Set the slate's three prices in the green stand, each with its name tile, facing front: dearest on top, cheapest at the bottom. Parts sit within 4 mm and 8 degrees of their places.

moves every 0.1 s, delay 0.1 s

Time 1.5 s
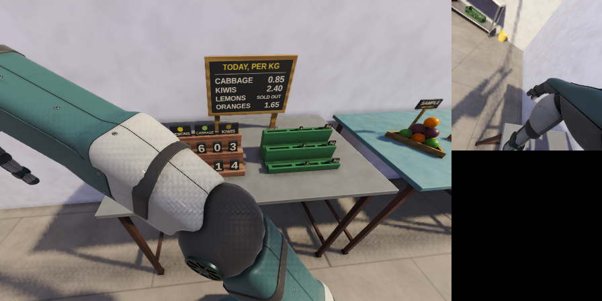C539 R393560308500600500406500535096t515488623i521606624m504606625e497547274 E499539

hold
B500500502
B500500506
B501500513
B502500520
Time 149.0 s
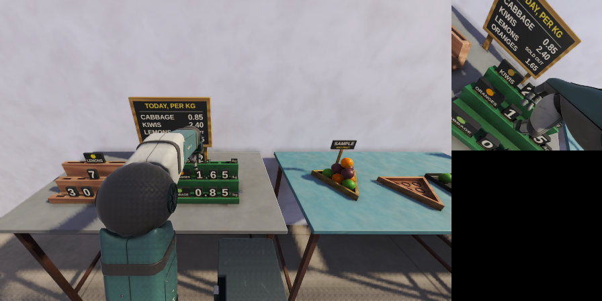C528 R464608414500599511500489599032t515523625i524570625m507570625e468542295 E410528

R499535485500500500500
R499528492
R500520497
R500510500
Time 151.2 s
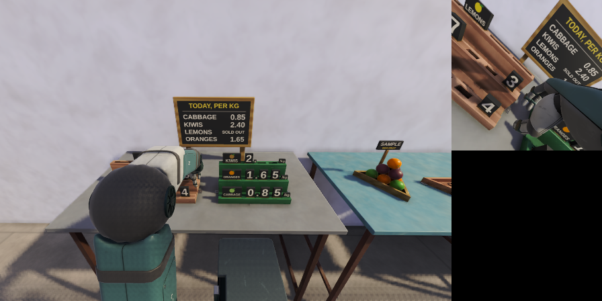C528 R464623408500599511499489599032t515523625i524570625m507570625e468541292 E410528

B530500500
B519500500
hold
hold
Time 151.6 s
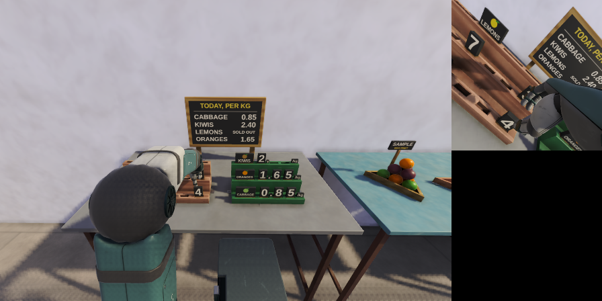C528 R464623408500599511499489599032t515523625i524570625m507570625e468541292 E410528

hold
hold
hold
hold
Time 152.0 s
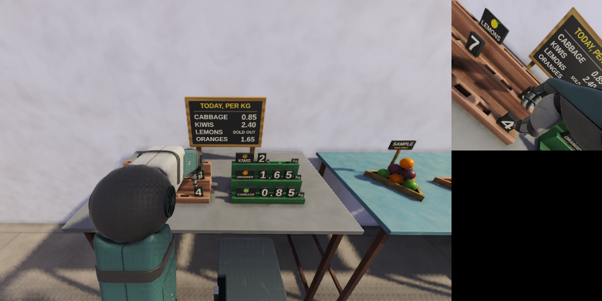C528 R464623408500599511499489599032t515523625i524570625m507570625e468541292 E410528

R502513502t500507500i500495500m500495500
R503525504500501500500
R503528505i500494500m500495500
R502524504t500505500i500494500m500495500
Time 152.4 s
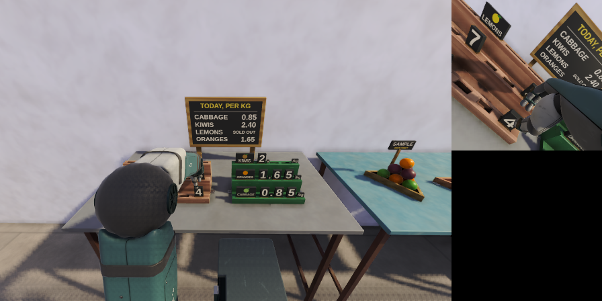C528 R465628409500599510500490599024t516527625i524567626m507567625e468542295 E410528

R501517502t500504500i500494500m500495500
R500511501t499505500i500494500m500495500
Rt499505500i500494500m500495500
Rt500505500i500494500m500495500
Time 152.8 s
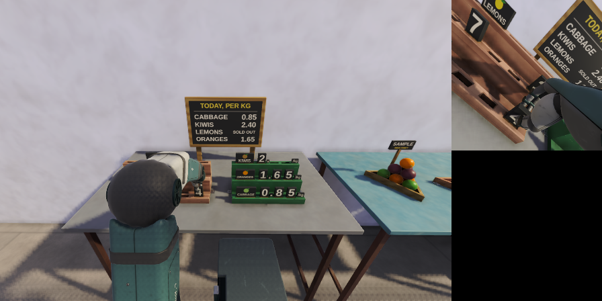C528 R465636410500599510500490599013t516533625i524560626m507561625e468543299 E410528

Rt500500499i500499500m500495500
Rt500505499i499497499m499498499
Rt501511497i498495498m499497498
Rt502518494i498492497m499495497
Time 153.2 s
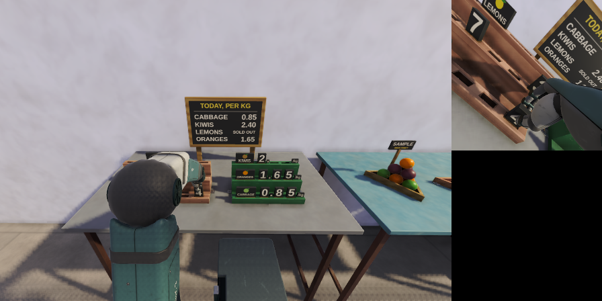C528 R465636410500599510500490599009t515533625i524557626m507557626e468543299 E410528

Rt502518494i498491497m500493497
R500500500i498490497
Rm500492496
hold
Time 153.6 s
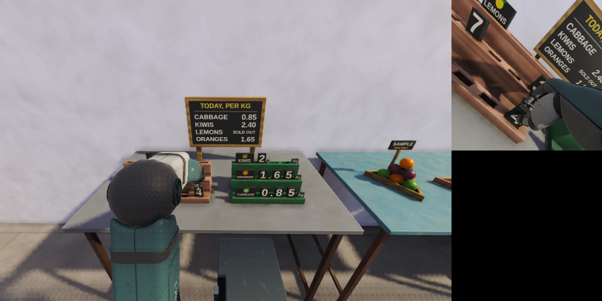C528 R465636410500599510500490599007t515536625i524557626m507558625e468543299 E410528

R500498500
R500490500
R500480500
R500471500
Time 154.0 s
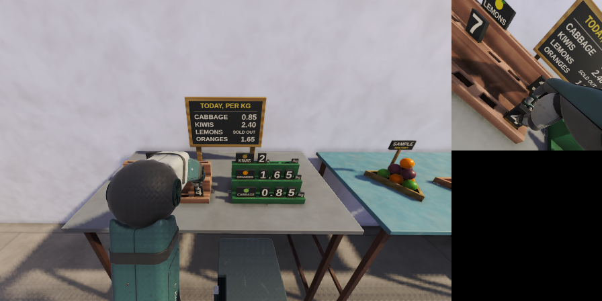C528 R465635410500599510500490599007t515535625i524557626m507557625e468543298 E410528

R500466501
R500459504
R501454507499500500500
R501452511
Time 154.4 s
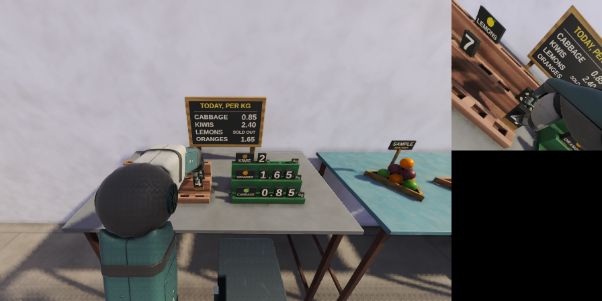C528 R465620411500599511500489599007t515535625i524556626m507557625e468541294 E410528

R500454516499500500500
R500458522
R500461528499500500500
R500468535
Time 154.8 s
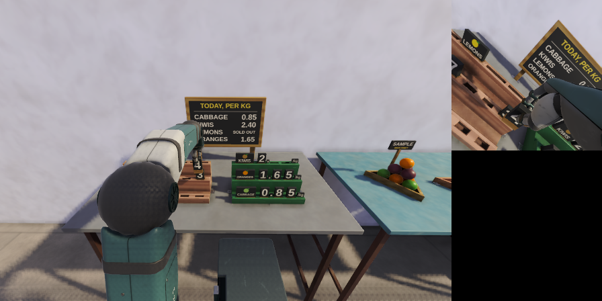C528 R465600418500600509500491600007t515535625i524556626m507557625e468542296 E410528

R500475540499500500500
R500483540
R501489538
R501494529
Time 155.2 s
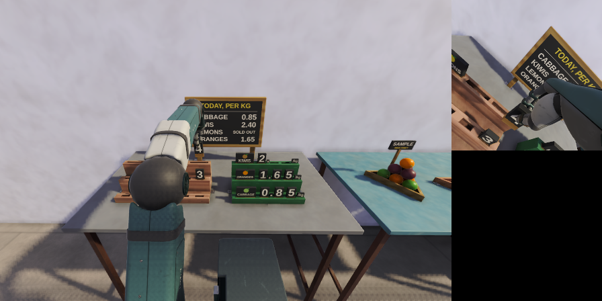C528 R465588434500600507500493600007t515535625i524556626m507557625e468551314 E410528

R500498521
R500499511
R500500503500500500500
hold
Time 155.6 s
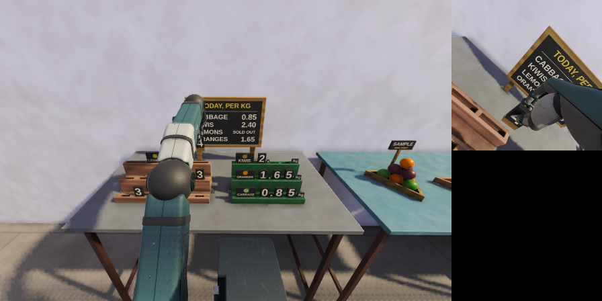C528 R465587443500600507500493600007t515535625i524556626m507557625e468559325 E410528

hold
hold
B495500500
B486500500
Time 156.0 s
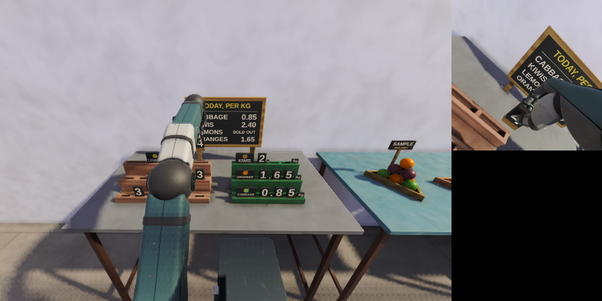C528 R465587443500600507500493600007t515535625i524556626m507557625e468559325 E410528

B475500500
B465500500
B456500500
B449500501
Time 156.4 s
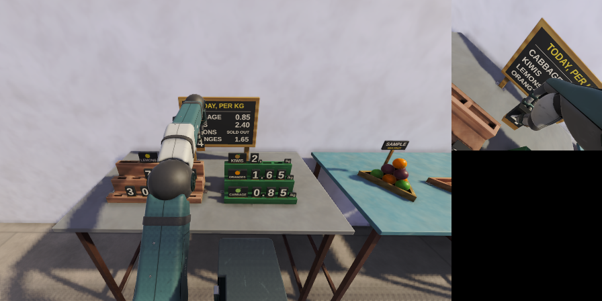C528 R466587443500600507500493600007t515535625i524556626m507557625e466559325 E410528

Rt501517494i499491496m499493497 B443500501
B438500500
B435500500
B433500501
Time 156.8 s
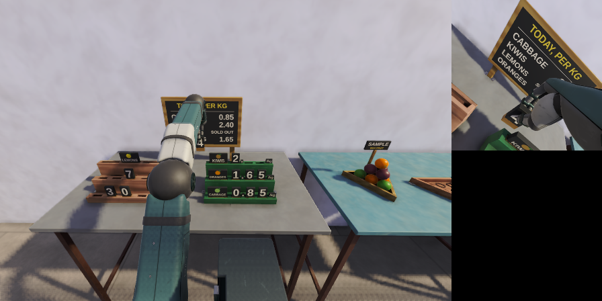C528 R465587443500600507500493600006t514535625i525556626m507558625e465559325 E410528

B433500501
B435500500
B438500500
B442500500
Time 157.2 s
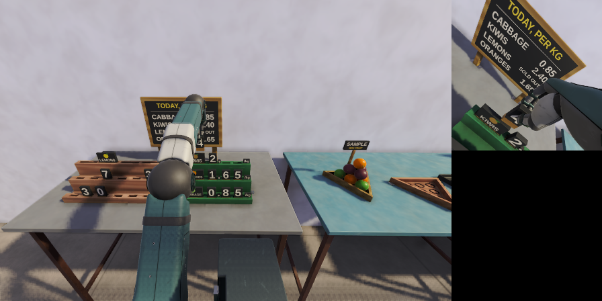C528 R465587443500600507500493600006t514535625i525556625m507558625e465559325 E410528

B448500501
B455500501
B464500500
B474500500
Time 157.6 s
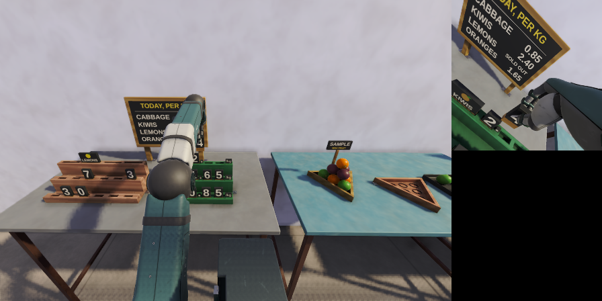C528 R465587443500600507500493600006t514535625i525556625m507558625e466559325 E410528

Rt503517494 B484500500
hold
hold
hold
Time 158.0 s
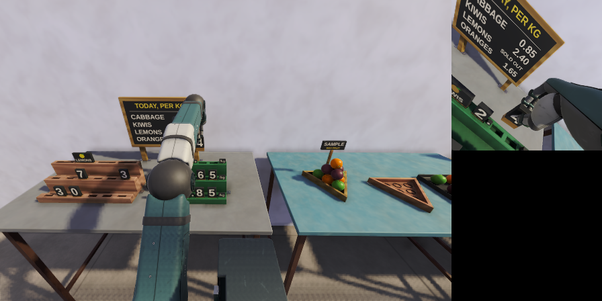C528 R465587443500600507500493600006t514535625i525556625m507558625e468559325 E410528

hold
hold
R503510500500501501500
R506520499500503501500
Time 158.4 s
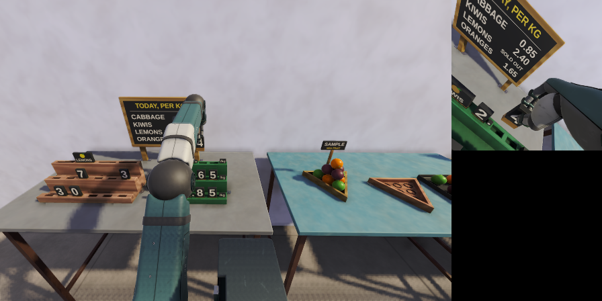C528 R465587443500600507501493600006t515535625i525556625m507558625e468559325 E410528

R507527499499503501500
R505530499499502501500
R502528500
R501521500
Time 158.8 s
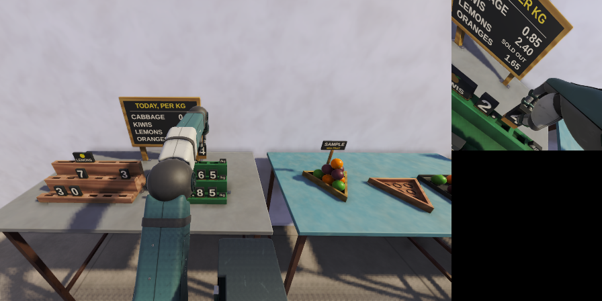C528 R468600443499600506504494600006t515535625i525556625m507558625e469557323 E410528

R500515500
R500511500
R500509500
R500509500
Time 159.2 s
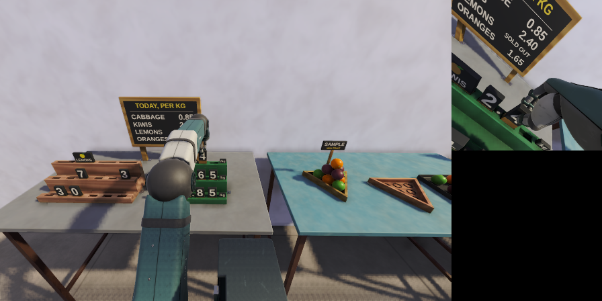C528 R468606443499600506504494600006t515535625i525556625m507558625e469557323 E410528

R500509500
R499509500
hold
hold
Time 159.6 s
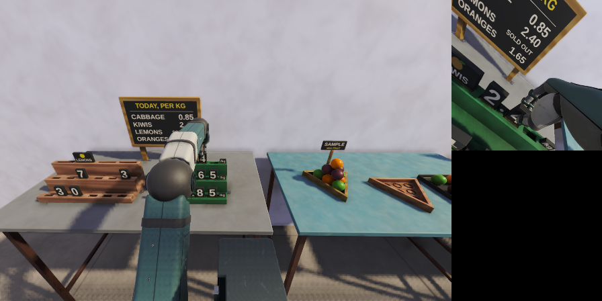C528 R467610443499600506504494600006t515535625i525556625m507557625e469557323 E410528

hold
Rt502509498i499496499m499496499
Rt499500500i500499500m500499500
R500500500t500498500i500502500m500502500
R500499500t500496500i500504500m500504500
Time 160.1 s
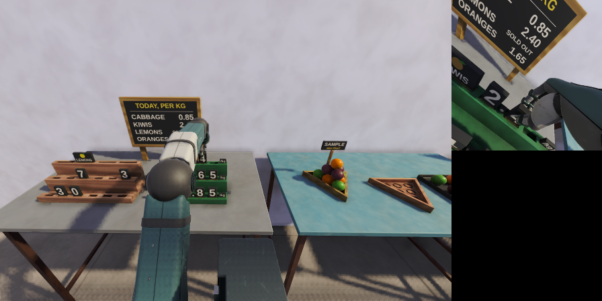C528 R467610443499600506504494600009t515534625i525557626m507558626e469557323 E410528

R500496500t500491499i500512500m500511499
R500492500t500488499i499513499m500512499
R500484500t500492500i499509500m500508500
R500478498t500497500i499504500
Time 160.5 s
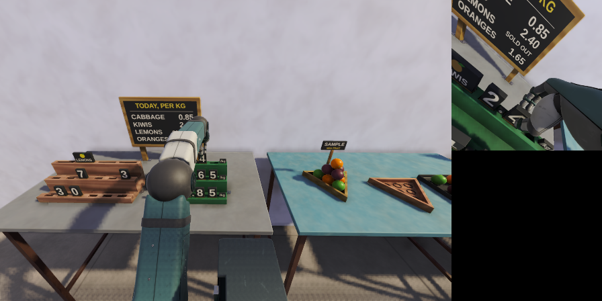C528 R467607443499600506504494600029t515524624i524568625m507569625e469557323 E410528

R500477489501500500500
R499481478
R498490466501499500500
R497501458
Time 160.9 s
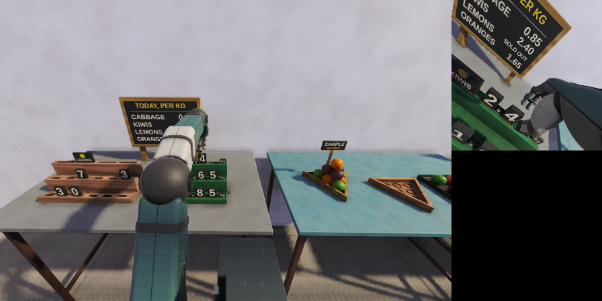C528 R467598437499600507504493600032t515523624i524570626m507570625e469553318 E410528

R496511456501499500500
R497518459501499499500
R498526464
R498533470500499500500
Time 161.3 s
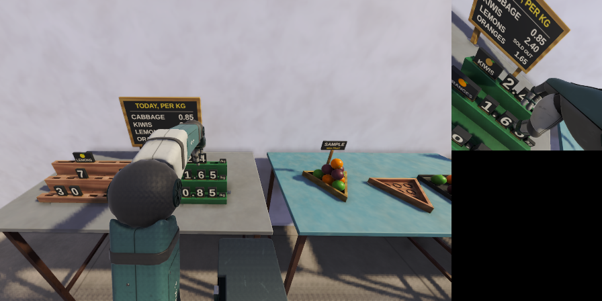C528 R466604419499600509502491600032t515523624i524570626m507570625e468543299 E410528

R498535478
R499534486500499499500
R499528493
R499519497500500500500
